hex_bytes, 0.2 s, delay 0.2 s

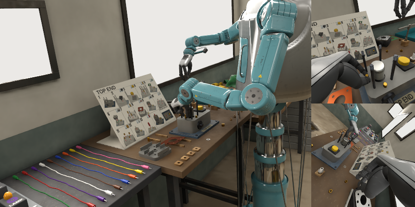R 148 285 1527, 0 100 0, -68 0 -73, 1, tips 12 34 118, 25 50 126, 5 50 126. L 97 399 1211, 29 86 41, 79 2 -61, 0, tips 16 -36 124, 17 -55 125, 7 -45 63. Base. Camera 498, -3 26 96, 99 10 0

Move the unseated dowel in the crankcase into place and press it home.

800800800800800800FFF83990B72F7C775F79F7E177178F800800800800800800FEB800800800800800800800800800800800800
